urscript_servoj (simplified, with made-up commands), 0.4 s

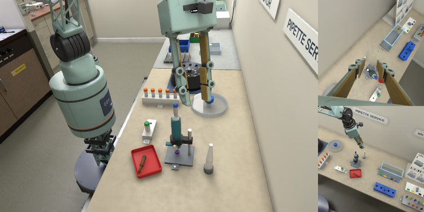R joints 28 19 109 -23 36 -133, 660 -418 297, 15 -34 -93, -85 -52 5, 48. Torso joints 143. Base. Camera 678 -889 622, -20 77 -61, 98 19 -8
servoj([0.4848, 0.3371, 1.9073, -0.3972, 0.6281, -2.3234])
rq_move(185)
set_torso([0.143])
set_base([0.000, 0.000, 0.0000])

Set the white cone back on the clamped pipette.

servoj([0.5444, 0.5205, 1.6938, -0.1112, 0.8076, -2.7589])
